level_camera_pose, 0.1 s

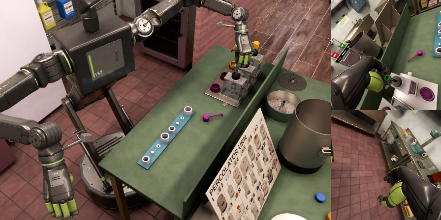R -279 801 385, 0 100 -1, 30 -1 -95, 50, tips 15 14 124, 21 79 125, 4 80 125, -12 80 122, -27 82 109. L 342 845 1101, 0 100 -1, -23 1 97, 13, tips 15 -32 124, 24 -60 125, 6 -61 125, -10 -43 56, -22 -41 51. Base. Camera 1066, -1 73 69, 100 1 0
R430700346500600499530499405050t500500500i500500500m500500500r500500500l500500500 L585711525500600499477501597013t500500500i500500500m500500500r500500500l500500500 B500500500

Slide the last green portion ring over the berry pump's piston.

R430700346500600499530499405051t500501500r500501500 L585713525500600499477501597000t500491497i500504499m500505498l501500500
